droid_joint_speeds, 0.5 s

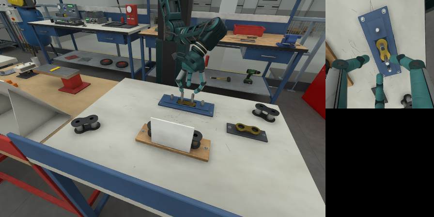R joints -58 22 85 -43 -109 -98, 352 303 115, -2 -4 -100, -78 62 -1, 54, tips 0 -36 152, 30 18 152, -30 17 153. Torso joints 832. Base. Camera 927 468 441, -71 -36 -61, -47 88 2

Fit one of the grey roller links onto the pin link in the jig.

[0.54, 0.07, 0.10, 0.05, 0.16, -0.49, 0.52, 0.000, -0.004, 0.000, 0.004, 0.003, 0.000, -0.004, 0.003, 0.000, 0.000, 0.000, 0.000, 0.000]
